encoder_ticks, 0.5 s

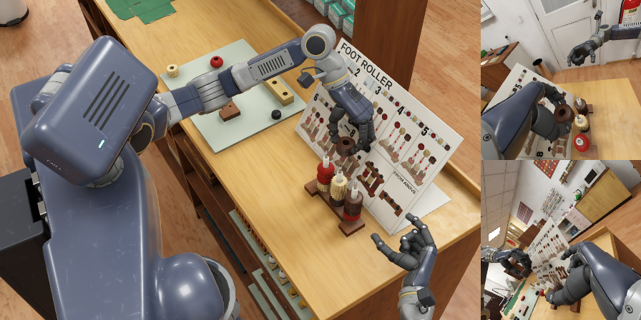R joints 55 23 -49 78 106 -66 4, 521 -120 1022, -10 100 0, 100 10 0, 50, tips 15 3 124, 15 91 125, 6 44 75, -10 40 66, -21 39 60. L joints 30 66 -49 76 81 -91 -18, 533 95 1069, -23 -13 -96, -54 84 1, 35, tips 15 -22 124, 24 -71 125, 7 -72 125, -10 -43 56, -22 -41 51. Torso joints 630. Base. Camera 90 -535 1972, 18 60 -78, 91 -40 -10
2673,2313,1489,2941,3249,1302,2096,50,15,3,124,15,91,125,6,44,75,-10,40,66,-21,39,60,2390,2795,1485,2912,2968,1017,1844,35,15,-22,124,24,-71,125,7,-72,125,-10,-43,56,-22,-41,51,630,0,0,2048

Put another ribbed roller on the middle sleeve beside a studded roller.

2672,2312,1489,2938,3250,1301,2094,50,15,3,124,16,91,125,6,43,75,-10,40,67,-21,39,59,2396,2775,1466,2911,2963,1043,1822,19,16,-37,121,22,-63,123,7,-64,123,-10,-42,56,-21,-40,51,631,0,0,2048
